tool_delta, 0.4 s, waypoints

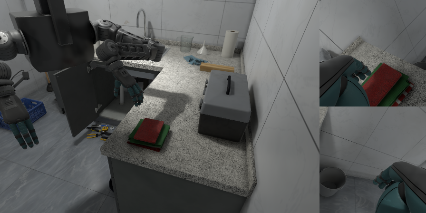R -436 462 495, 1 100 0, 67 -1 -74, 96, tips 15 -12 123, 21 106 124, 4 107 126, -13 107 122. L -136 465 729, 1 100 -1, -82 1 58, 96, tips 15 19 120, 21 -112 121, 4 -112 122, -13 -113 118. Base. Camera 632, 2 57 82, 100 -3 0

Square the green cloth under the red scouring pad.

R500500500500501500499t500500500i500500500m500501500r500500500 L501508497499501503500t500499500i500500500m500500500r500500500 B500501500
